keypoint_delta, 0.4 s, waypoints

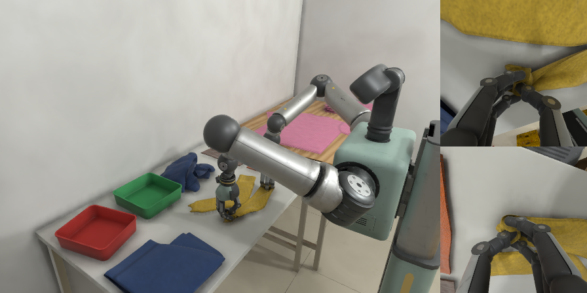R 218 739 1200, -1 100 1, -27 1 -96, 0, tips 0 -3 142, 23 -5 142, 0 14 147, -23 -4 144. L 28 739 984, 0 100 0, 93 0 35, 0, tips 0 11 143, 23 10 141, 0 -6 148, -23 8 141. Base. Camera 764, 0 41 91, 100 0 0

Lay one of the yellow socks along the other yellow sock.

R487468507500499499500499499t500518489i500497499m500483493r500492496 L490468513504501502496501498t500480488i500502499m500519492r500501499
